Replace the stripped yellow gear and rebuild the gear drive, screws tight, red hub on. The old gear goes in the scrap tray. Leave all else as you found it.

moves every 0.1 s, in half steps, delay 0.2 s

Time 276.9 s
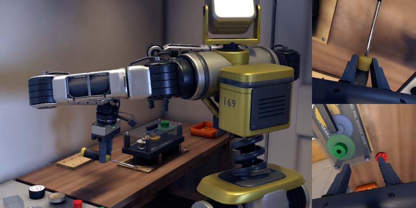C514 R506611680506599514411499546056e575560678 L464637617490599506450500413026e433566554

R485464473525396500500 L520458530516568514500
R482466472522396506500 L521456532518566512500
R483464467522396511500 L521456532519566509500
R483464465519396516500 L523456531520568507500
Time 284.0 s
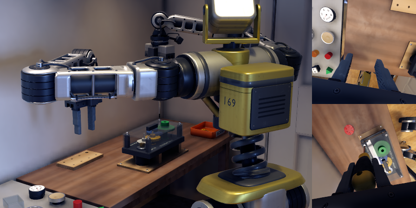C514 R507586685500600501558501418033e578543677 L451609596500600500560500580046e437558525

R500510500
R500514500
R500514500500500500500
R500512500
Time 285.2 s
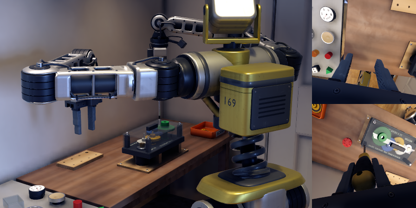C514 R507588685500600501493501400033e578544677 L451609596500600500560500580046e437558525

R500512500498562501500
R500512500498562501500
R500512500498562501500e502494499
R498512501498558499500
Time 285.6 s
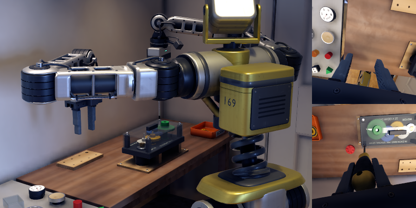C514 R507588685500600501451501413033e578543677 L451609596500600500560500580046e437558525

R498512501499538498500
R500512500500516500500
hold
hold
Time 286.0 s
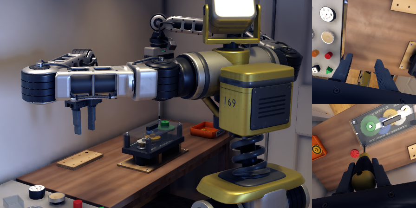C514 R507588685501600501431501428033e578541676 L451609596500600500560500580046e437558525

R498506501498498501500
R498500501498492501500
R500490500498492501500
R499482498500496500500
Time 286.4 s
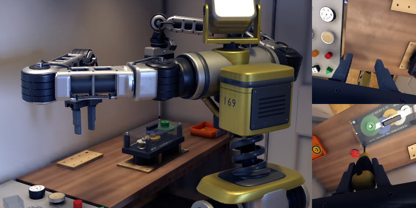C514 R507588685501600500432501426033e578542676 L451609596500600500560500580046e437558525

R503476497
R507476494500496500500
R511484493500474500500
R514492492500448500500
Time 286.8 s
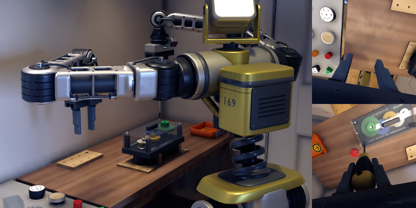C514 R508584684501600500435501424033e578540676 L451609596500600500560500580046e437558525

R522496488500426500500
R530496482500410500500
R534494479500402500500
R534494479499398498500
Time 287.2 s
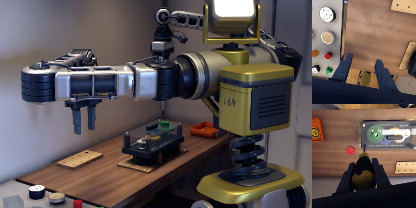C514 R513582681500600501482501402033e583540678 L451609596500600500560500580046e437558525

R536494478499398498500
R536494478498398501500
R530496482498402501500
R525498485499412498500
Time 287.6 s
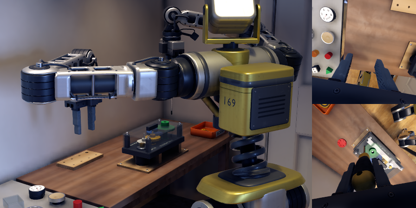C514 R520581677499600501556501417033e591542680 L451609596500600500560500580046e437558525

R519504487499432498500
R516510490500454500500
R511520493500478500500e513506503
R505526497500494500500
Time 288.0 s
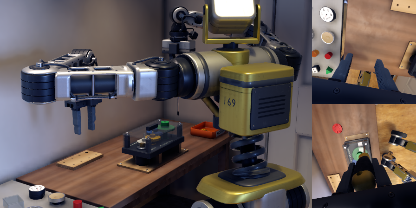C514 R525582674500600501590501457033e595545681 L451609596500600500560500580046e437558525

R501518498
hold
R500500500
hold
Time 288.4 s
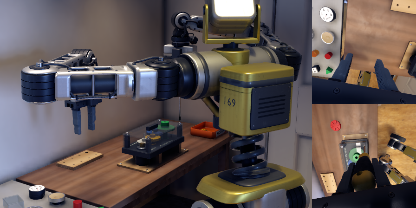C514 R526586673500600501592501460033e596546681 L451609596500600500560500580046e437558525

R500500500500506500500
R501504502500530500500
R499508502500552500500
R498508501500538500500
R500508500500514500500
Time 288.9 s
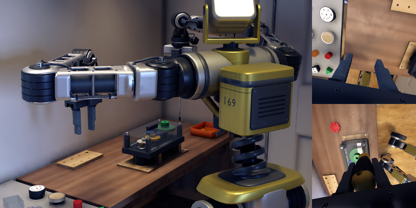C514 R526586673500600501584501446033e596546681 L451609596500600500560500580046e437558525

R500512500
R500514500
R500512500
hold
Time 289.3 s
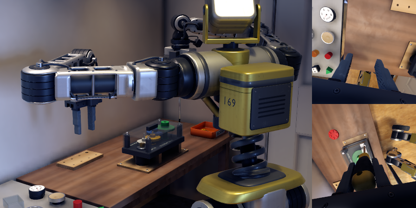C514 R525588673500600501577501436033e596546681 L451609596500600500560500580046e437558525

hold
R501512502500524500500
R501512502500550500500
R501512502500560500500
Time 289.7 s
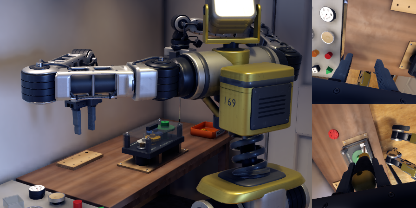C514 R525588673500600501573501432033e596546681 L451609596500600500560500580046e437558525

R501512502500562500500
R500512500500562500500
R500512500500562500500e499492498
R501512502500562500500
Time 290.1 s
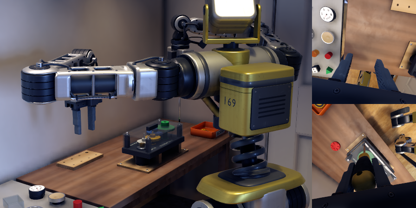C514 R526588673500600501537501407033e596546681 L451609596500600500560500580046e437558525

R501512502498564501500
R501512502498564501500
R498512501500560500500
R498512501500540500500
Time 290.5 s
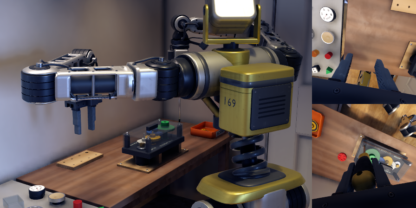C514 R526588673500600501494501400033e596544681 L451609596500600500560500580046e437558525

hold
R501512502498508501500
hold
R501510502
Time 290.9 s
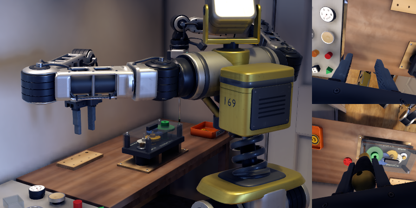C514 R526588673501600501479501402033e596543681 L451609596500600500560500580046e437558525

R501506502498500501500
R500500500500494500500
R500490500500492500500
R498482499
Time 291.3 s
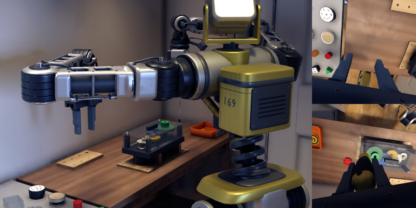C514 R526588673500600501481501402033e596543681 L451609596500600500560500580046e437558525

R497476495
R493476489500496500500
R486484477500474500500
R475492461500448500500
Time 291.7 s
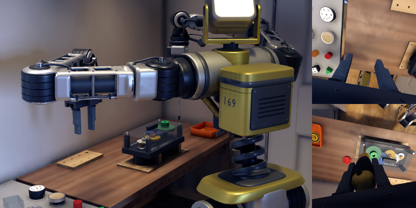C514 R525584672500600501484501401033e595541680 L451609596500600500560500580046e437558525

R464496443500428500500
R454496429500416500500
R450494420500408500500
R449494418500404500500e430494477
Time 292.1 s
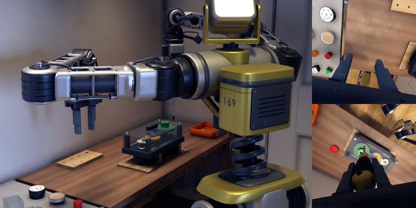C514 R517582660500600501534501406033e585541678 L451609596500600500560500580046e437558525

R449494418500404500500e428494471
R449494418500406500500e429496467
R453496425500412500500
R458496437498422501500
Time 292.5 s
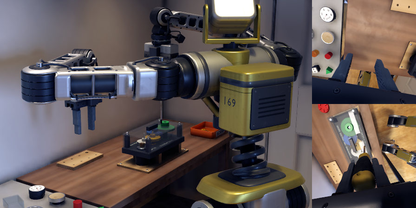C514 R506581642500600501588501453033e569540672 L451609596500600500560500580046e437558525

R471504452498442501500
R481514468500460500500
R489522482500478500500
R494526493
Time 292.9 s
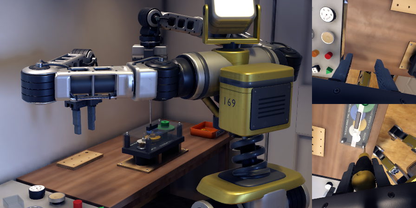C514 R499582631500600501600500498033e560541667 L451609596500600500560500580046e437558525

R499518498
hold
hold
hold
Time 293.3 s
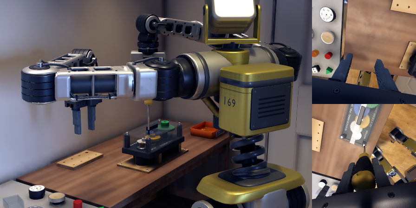C514 R498586630500600501600500501033e559543667 L451609596500600500560500580046e437558525

R498508501500504500500
R496516501500506500500
R498518501500504500500
R500514500
R500510500
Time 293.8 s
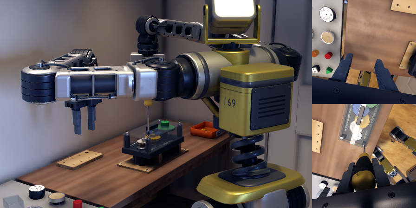C514 R497588630500600500600500498033e559545667 L451609596500600500560500580046e437558525

hold
hold
R501510502500526500500
R501510502500550500500
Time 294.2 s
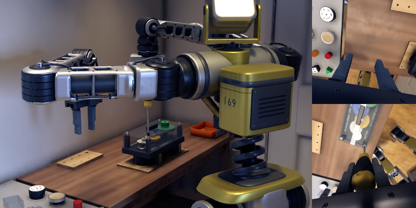C514 R498588630500600501600500498033e559545667 L451609596500600500560500580046e437558525

R501510502500558500500
R500510500500560500500
R500510500500562500500
R500510500500562500500
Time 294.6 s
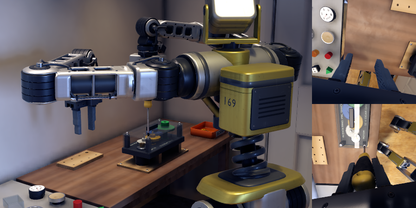C514 R498588630500600501591501459033e559543667 L451609596500600500560500580046e437558525

R500510500500562500500
R498510501500564500500
R498510501500564500500
R500510500500560500500
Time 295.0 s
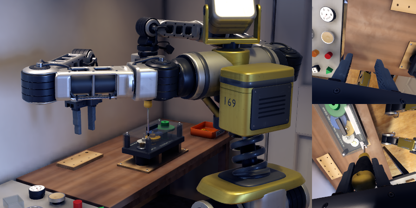C514 R498588630500600501566501424033e559542666 L451609596500600500560500580046e437558525

R501510502498538501500
R499510502498518501500
hold
hold
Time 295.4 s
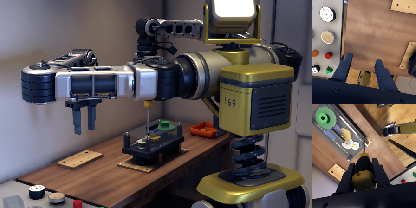C514 R498588630500600501544501410033e559541666 L451609596500600500560500580046e437558525

R500506500500498500500
R500500500500492500500
R500490500
R498482501
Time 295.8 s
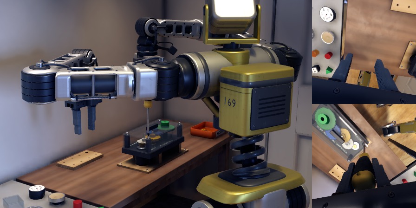C514 R498588630500600501546501411033e559541666 L451609596500600500560500580046e437558525

R495476503500496500500
R489476507500490500500
R474480517500468500500
R456486528500442500500
